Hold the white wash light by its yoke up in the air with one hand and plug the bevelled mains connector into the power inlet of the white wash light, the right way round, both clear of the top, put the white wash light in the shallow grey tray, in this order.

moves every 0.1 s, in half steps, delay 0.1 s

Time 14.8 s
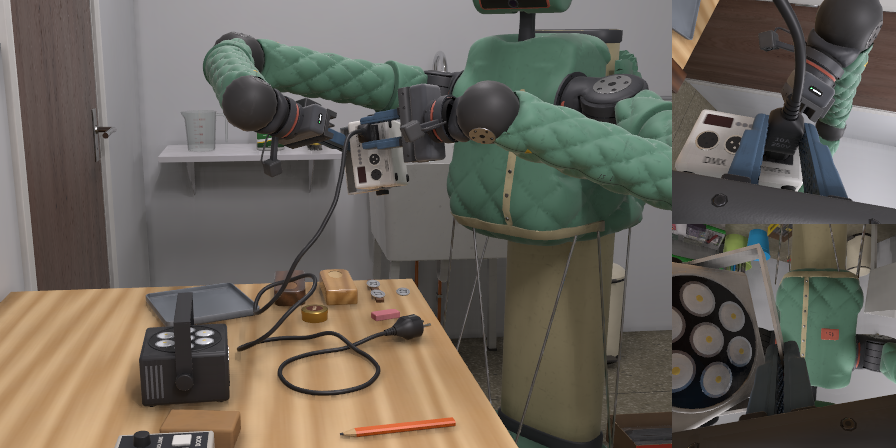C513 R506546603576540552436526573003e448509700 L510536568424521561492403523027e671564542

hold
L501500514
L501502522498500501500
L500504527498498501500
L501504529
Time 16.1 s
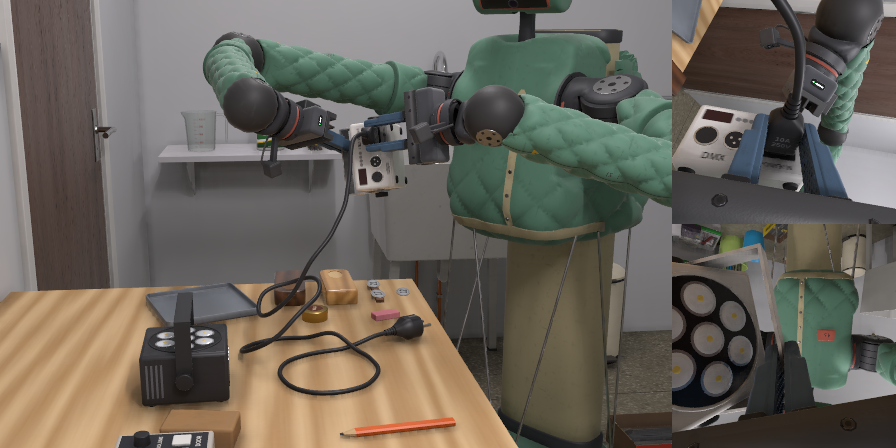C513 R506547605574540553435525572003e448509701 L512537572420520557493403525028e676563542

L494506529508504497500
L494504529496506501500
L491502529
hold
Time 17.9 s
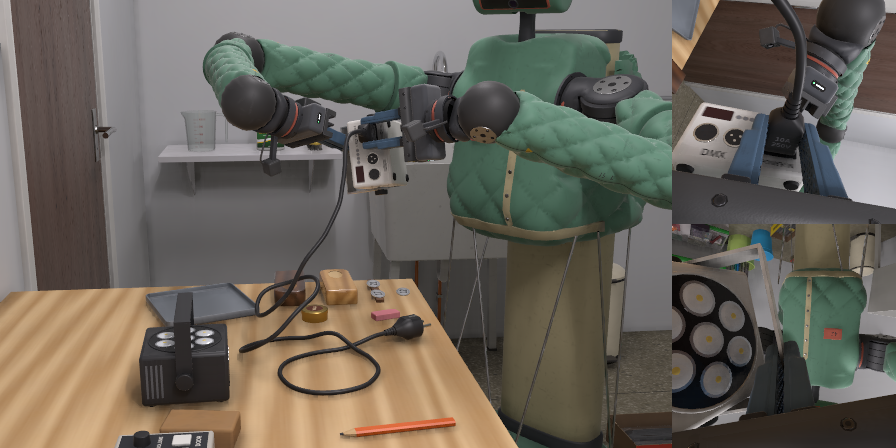C513 R506546603576540551438526574003e448509701 L510536570423521560492403523027e672564542

hold
L501496504500500500526
hold
hold
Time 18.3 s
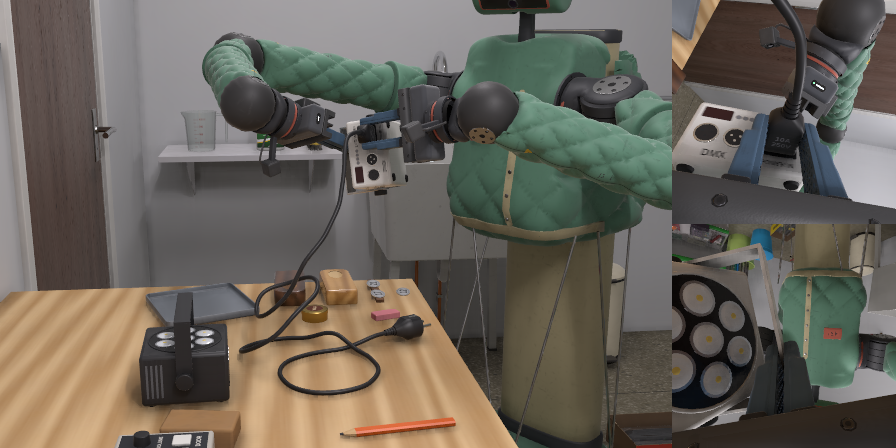C513 R506546602576540551438526574003e448509701 L510536570423521560492403523027e672565542

hold
hold
hold
L504496502e494500499
L520492493
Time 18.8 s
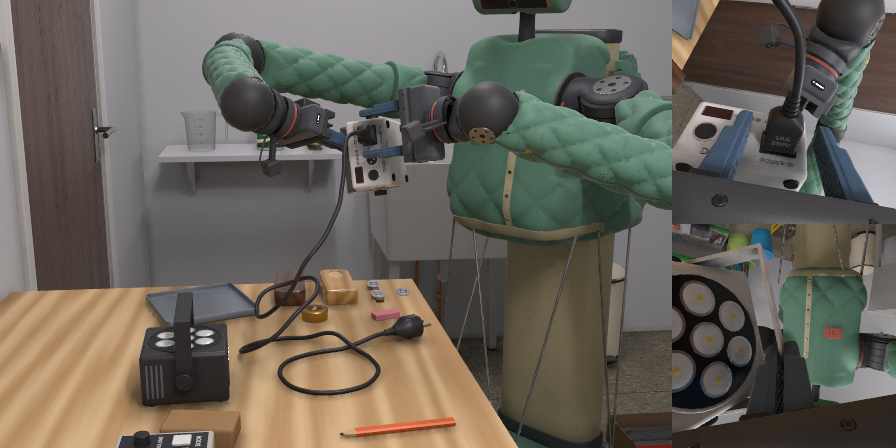C513 R506546602577539551438526574003e448509701 L510536570423521560492403523053e672565542

L537486483
L551484475499500498500
R500494503496500498500 L562484473496500495500e545484507
L572486477490500490500e553470509
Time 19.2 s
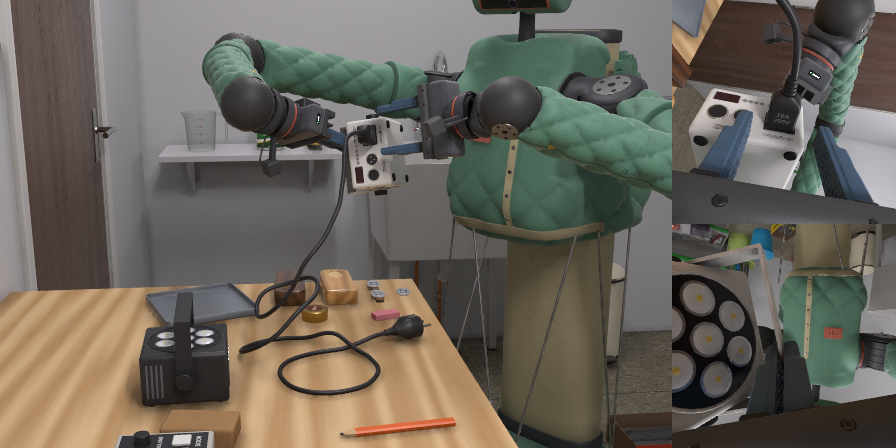C513 R506546602577539551438526574003e448509701 L519534565423521560491403523053e679563543

R498496504494500499500 L582486483487500485500e557462511
R492500503496498505500 L572490490488500484500
R483504500497496512500 L551494493491500487500
R472508498498494521500 L526496496494502492500
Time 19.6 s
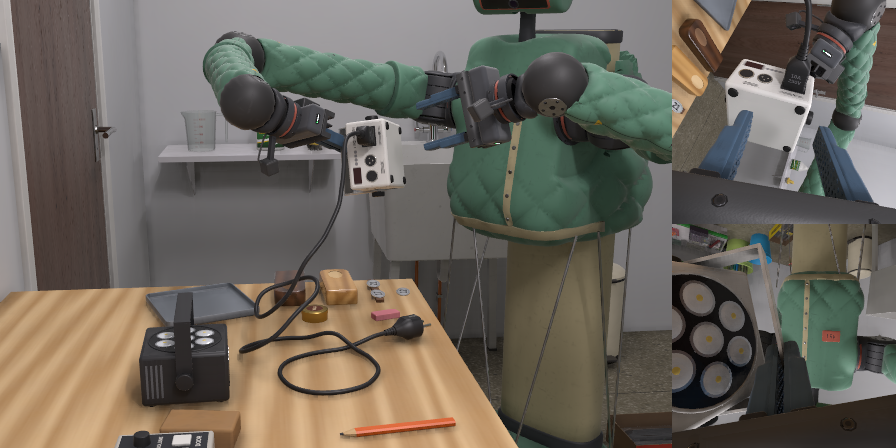C513 R505547603575542551436524573003e448509701 L534533561425534557482407531053e693554546

R463512497497494527500e521478470
R459516498498492531500
R456514497497492534500
R457512499497492534500
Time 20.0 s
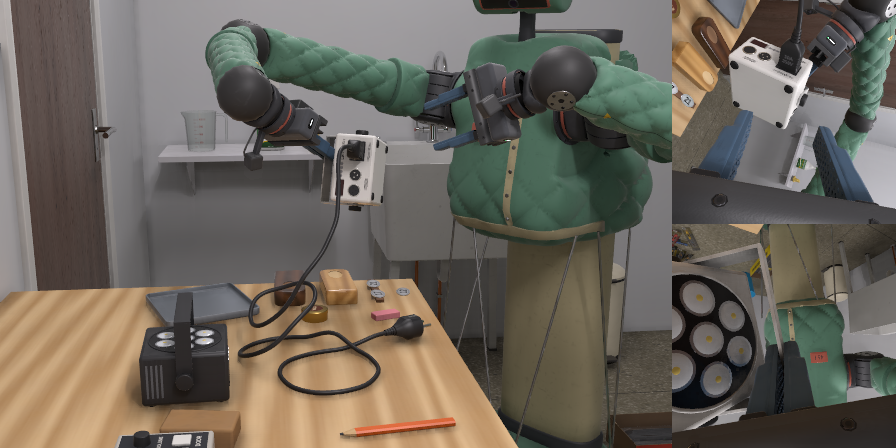C513 R497550601561557555429508570003e451502698 L536533560427536557480408533053e695553546

R457512499497492534500
R456514497497492534500e529476465
R455514496497492534500e536464462
R458510496497492534500e542456460
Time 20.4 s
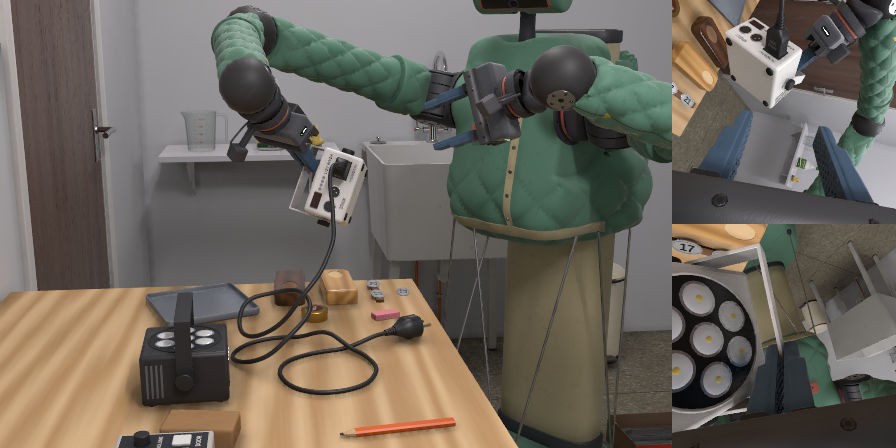C513 R487555600541570559426488566003e455495695 L536533561427536557480408533053e695553546

R456510497497490534500e539466462
R456510497497490534500e532482462
R453512497497492534500e529488465
R453510497496492532500e525492467
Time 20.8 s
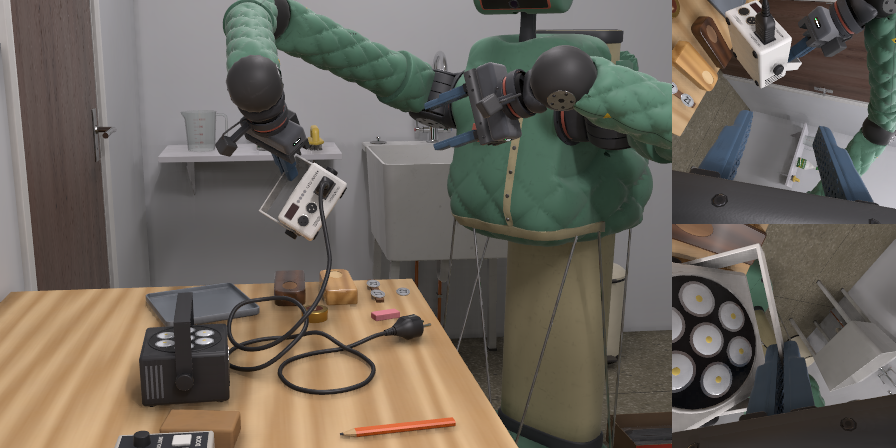C513 R478558599518577562428468561003e463485690 L536533561427536557480408533053e695553546

R453510497497492534500e525496467
R456508497497492534500
R457508494499490536500
R455506496499490536500
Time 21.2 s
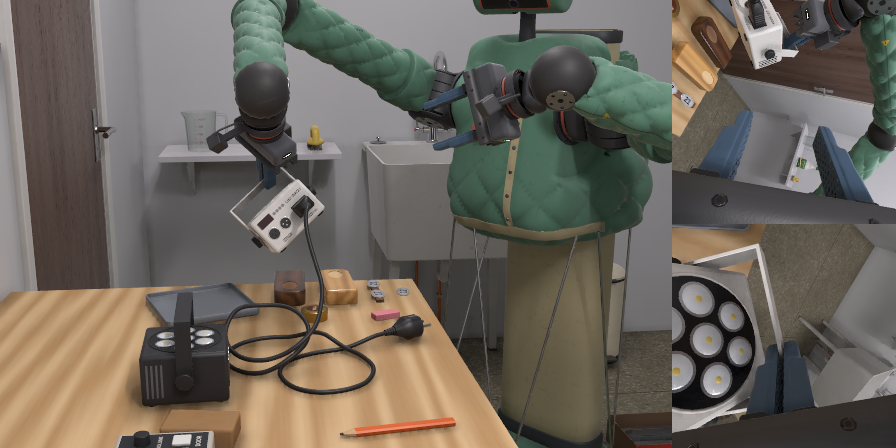C513 R468561598494578562435450557003e467481687 L536533561427536557480408533053e695553546

R455508496497492534500
R457508494497492534500
R458508496497492534500
R458506496500490534500
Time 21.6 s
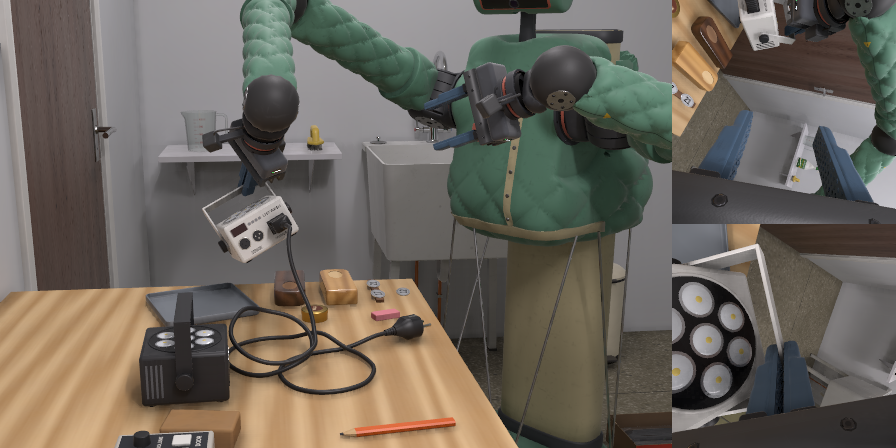C513 R458564596470573562447433553003e472478683 L536533561427536557480408533053e695553546

R455506496500490534500e520518463
R457506494499492536500e519522462
R458508496497492534500e521522460
R460508496496492532500e522522459
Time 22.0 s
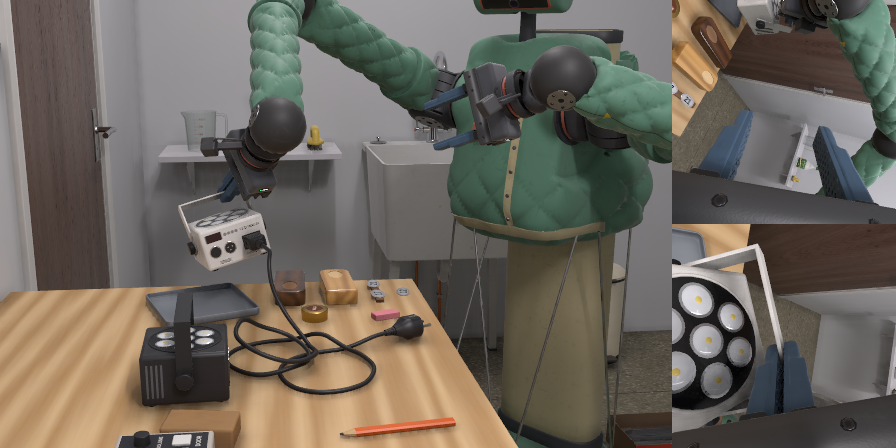C513 R449566595449561561463421549003e476478679 L536533561427536557480408533053e695553546

R468514496498492528500e518528460
R479528498498494518500
R488542501498498511500
R495546504
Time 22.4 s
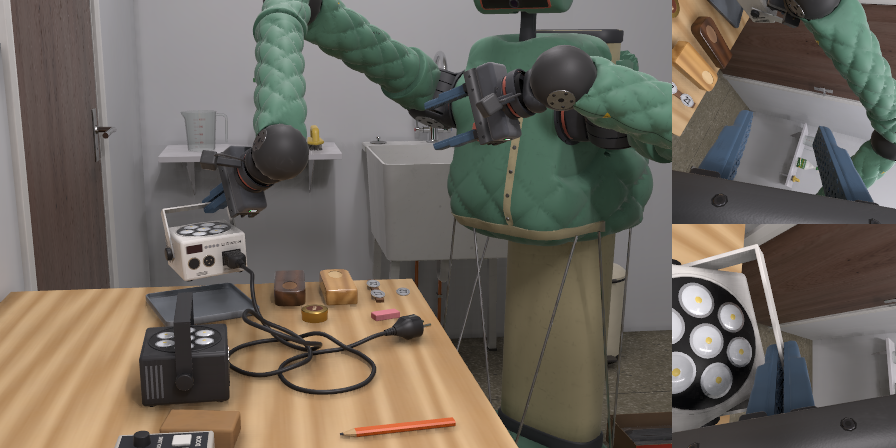C513 R443572594437551558475415547003e479479674 L536533561427536557480408533053e695553546

R500540503
R501522502
hold
R502494503
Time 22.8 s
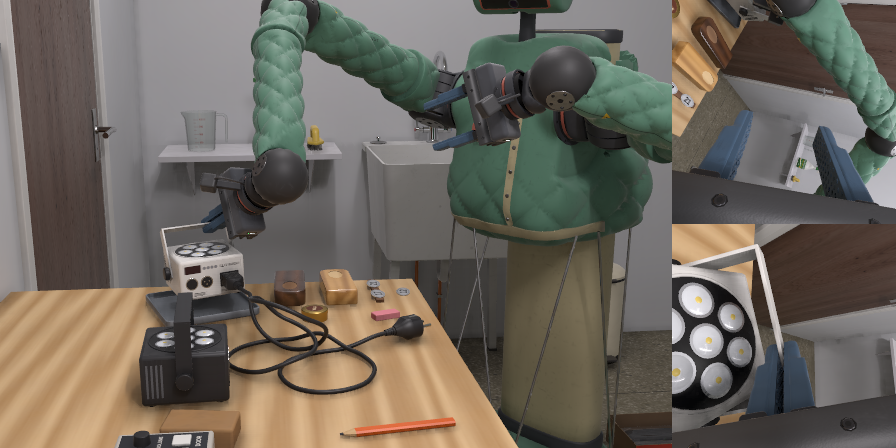C513 R442579594436550558476415547003e478485672 L536533561427536557480408533053e695553546

hold
R500496503498500501500
hold
R498506501498500504500
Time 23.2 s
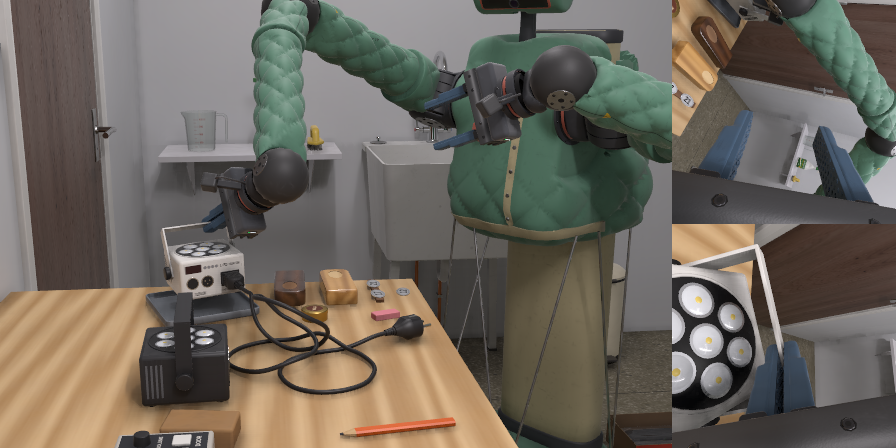C513 R442579594436550558476415547003e478485672 L536533561427536557480408533053e695553546

R498518501496500505500
R497524502496500505500
R497520502495500504500
R500516503495500504500
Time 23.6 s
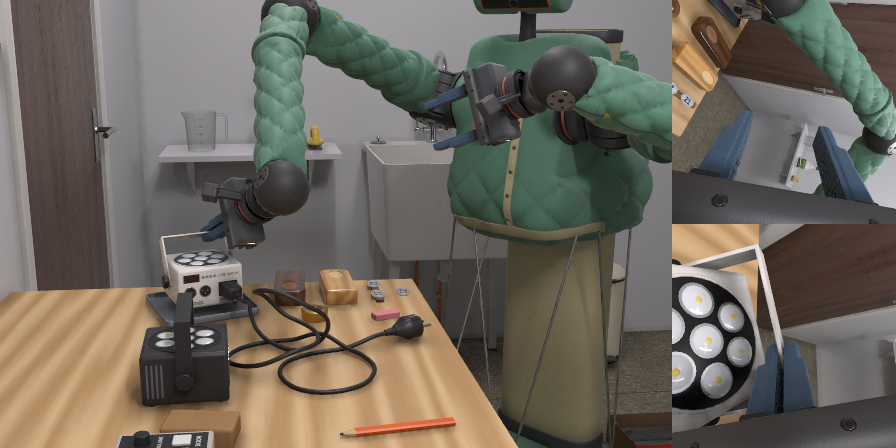C513 R441585594435549558479415548003e478488671 L536533561427536557480408533053e695553546

R502512503
hold
R501498502
hold
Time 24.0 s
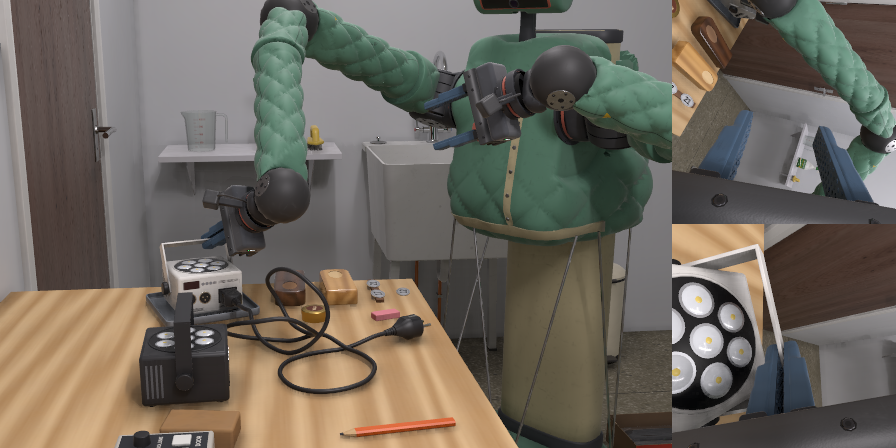C513 R442587594434549557479415549003e478489670 L536533561427536557480408533053e695553546

R500498503
hold
R500500503501500502516
hold
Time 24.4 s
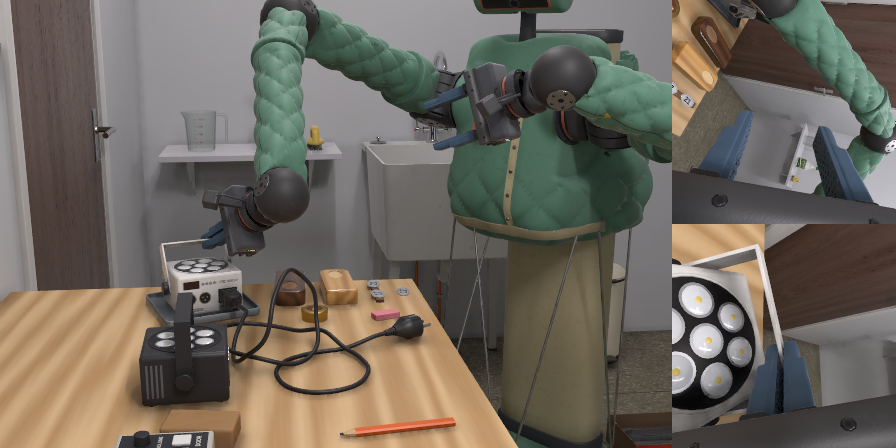C513 R442587594434550557479415549003e478489670 L536533561427536557480408533053e694553546

hold
hold
R501496502
R511488495
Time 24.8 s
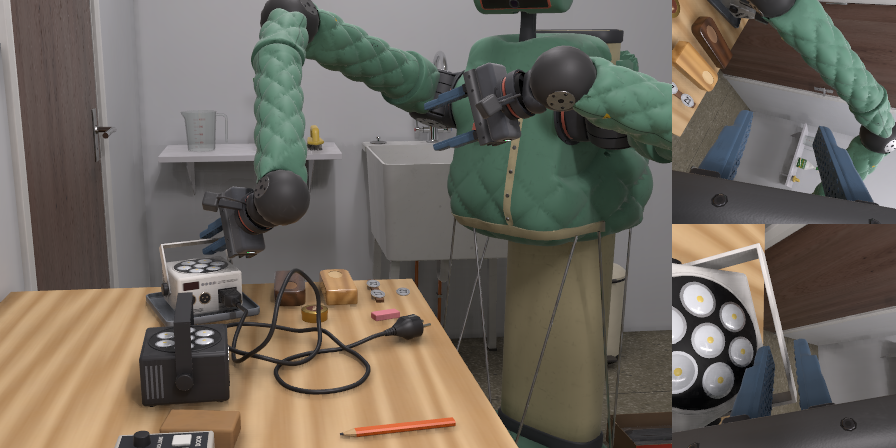C513 R441587594434549557479415548019e478490670 L536533561427536557480408533053e694553546

R522480486
R532474479
R535470477
R532462477
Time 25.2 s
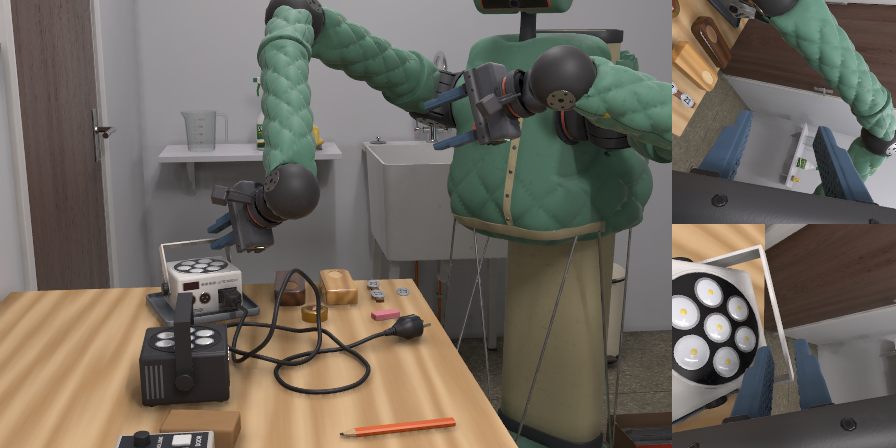C513 R446583590434549557479415548019e481489668 L536533561427536557480408533053e695553546

R529452479
R529440482
R526434484e532486482
R521442488
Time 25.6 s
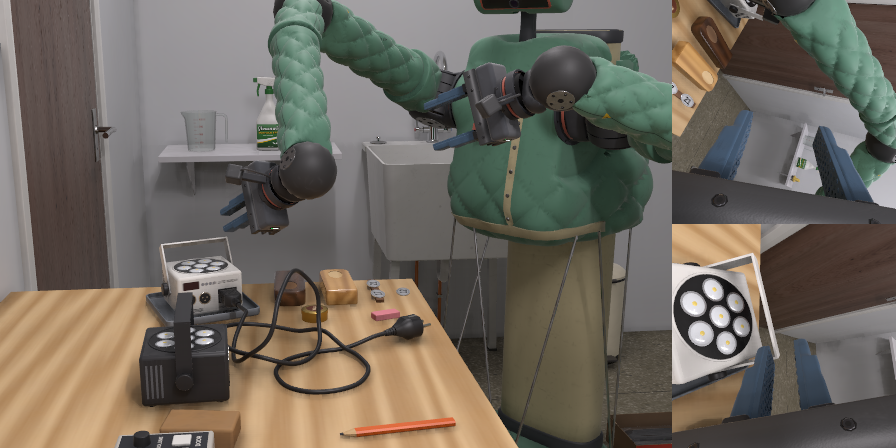C513 R453573585434549557479415549019e485485666 L536533561427536557480408533053e694553546

R514458492
R506478498
R501490502
hold
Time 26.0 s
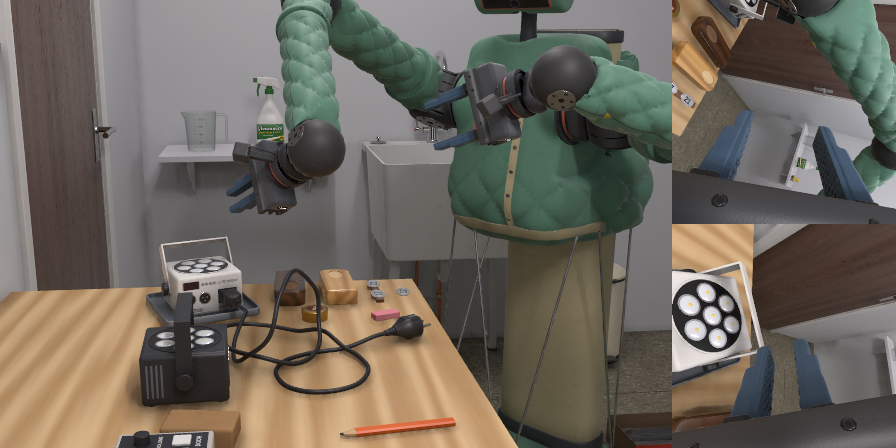C513 R455566583434549557479415548019e488480666 L536533561427536557480408533053e694553546

hold
hold
hold
hold
hold
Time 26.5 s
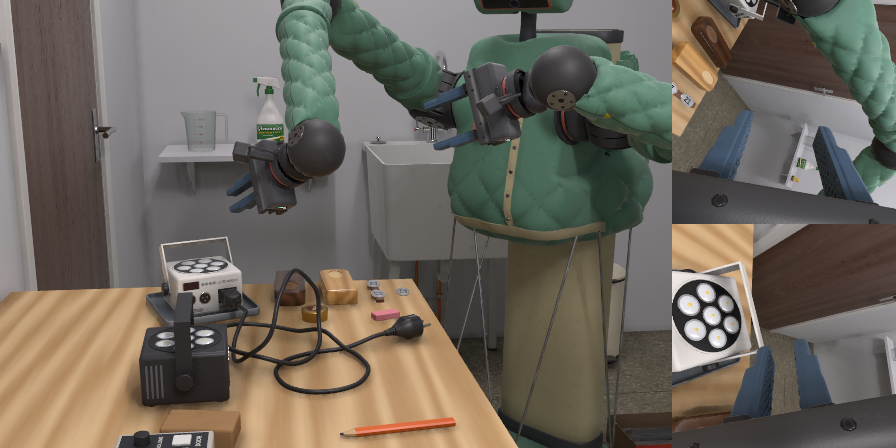C513 R455566583434549557479415548019e489480666 L536533561427536557480408533053e694553546

hold
hold
hold
hold
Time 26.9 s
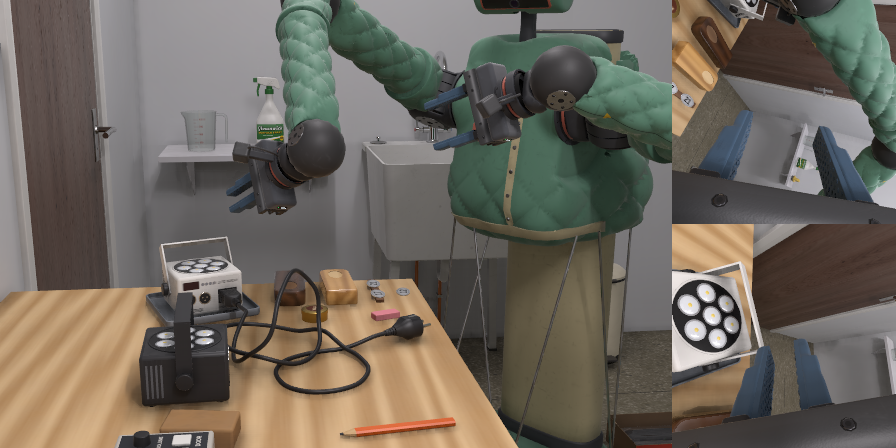C513 R455566583434549557479415548019e489480666 L536533561427536557480408533053e694553546

hold
hold
hold
hold
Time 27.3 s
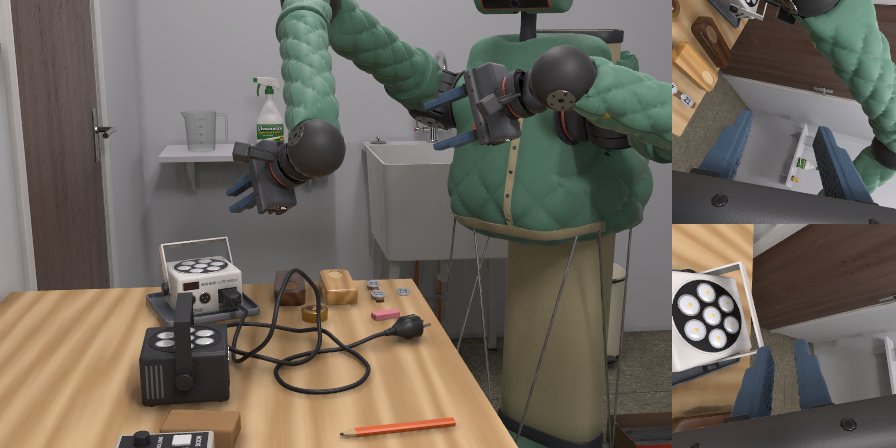C513 R455566583434549557479415548019e489480666 L536533561427536557480408533053e694553546

done
